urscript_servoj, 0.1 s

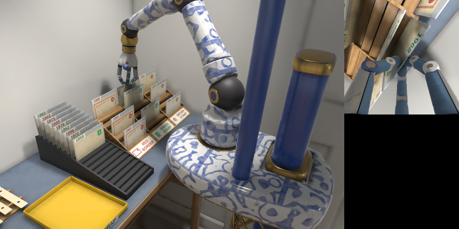R joints 29 36 16 87 -9 53 -11, 576 -156 201, 10 1 -100, 100 0 10, 3, tips 0 -11 146, 7 5 146, -7 5 145. Torso joints 579. Base. Camera -192 815 704, 42 -77 -47, -87 -49 3
servoj([0.5046, 0.6311, 0.2807, 1.5193, -0.1605, 0.9260, -0.1880])
rq_move(249)
set_thumb([0.000, -0.011, 0.146])
set_index([0.007, 0.005, 0.146])
set_middle([-0.007, 0.005, 0.145])
set_torso([0.579])
set_base([0.000, 0.000, 0.0000])

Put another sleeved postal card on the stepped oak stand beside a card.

servoj([0.5052, 0.6104, 0.2841, 1.5085, -0.1539, 0.9558, -0.1901])
rq_move(222)
set_thumb([0.000, -0.017, 0.147])
set_index([0.014, 0.009, 0.147])
set_middle([-0.014, 0.009, 0.146])
set_base([0.000, 0.000, 0.0003])
